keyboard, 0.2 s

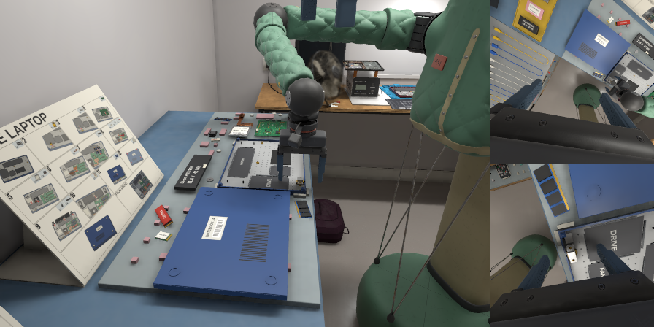R 136 423 787, 0 100 0, -99 0 13, 89. L 100 22 474, 0 100 0, -18 0 98, 110. Base. Camera 467, -1 44 90, 100 1 0

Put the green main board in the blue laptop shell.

R> z8
